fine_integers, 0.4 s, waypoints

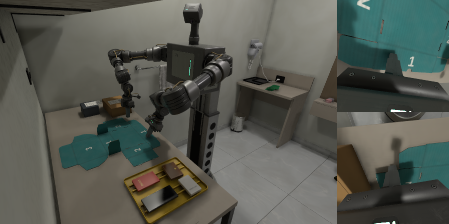R 427 -223 34, 6 6 -100, -13 99 5, 0. L 418 58 17, 34 -25 -90, -1 -96 26, 0. Base. Camera 867 902 633, -52 -74 -43, -82 57 2
42673,-22341,3418,-1994,30660,798,0,41846,5816,1737,28305,496,5051,0,0,0,0

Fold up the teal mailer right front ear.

41874,-21121,1107,-2612,31229,10,15,41932,5813,1096,28341,569,5064,19,-5,0,4
